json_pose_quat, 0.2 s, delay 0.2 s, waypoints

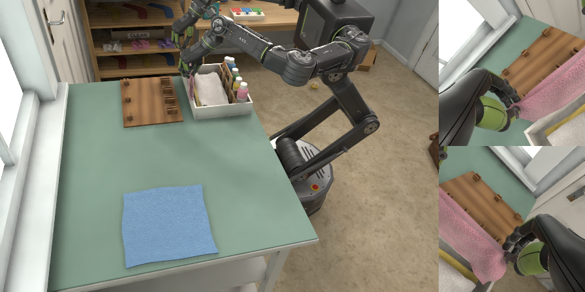R 610 -99 978, -1 0 -100, 98 18 -1, 0, tips 15 42 123, 25 57 126, 4 53 125, -10 43 56, -22 42 51. L 609 105 979, -1 0 -100, -99 15 1, 2, tips 17 -42 122, 24 -59 125, 6 -58 125, -10 -43 56, -22 -42 51. Base. Camera 803 1179 1682, -21 -68 -70, -97 23 7
{"right": {"position": [0.610, -0.099, 0.978], "rotation": [0.006, -0.639, -0.769, 0.004], "gripper": 0.000, "thumb": [0.015, 0.042, 0.123], "index": [0.025, 0.057, 0.126], "middle": [0.004, 0.053, 0.125], "ring": [-0.010, 0.043, 0.056], "little": [-0.022, 0.042, 0.051]}, "left": {"position": [0.609, 0.105, 0.979], "rotation": [0.004, 0.651, -0.759, -0.006], "gripper": 0.002, "thumb": [0.017, -0.042, 0.122], "index": [0.024, -0.059, 0.125], "middle": [0.006, -0.058, 0.125], "ring": [-0.010, -0.043, 0.056], "little": [-0.022, -0.042, 0.051]}, "base": [0.000, 0.000, 0.000]}

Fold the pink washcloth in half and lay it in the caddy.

{"right": {"position": [0.628, -0.099, 0.971], "rotation": [0.007, -0.639, -0.770, 0.007], "thumb": [0.018, 0.065, 0.112], "index": [0.021, 0.042, 0.120], "middle": [0.005, 0.043, 0.119], "little": [-0.021, 0.041, 0.051]}, "left": {"position": [0.627, 0.105, 0.973], "rotation": [0.009, 0.648, -0.761, -0.009], "gripper": 0.000, "thumb": [0.018, -0.063, 0.112], "index": [0.022, -0.046, 0.120], "middle": [0.005, -0.046, 0.119], "ring": [-0.010, -0.042, 0.057]}}
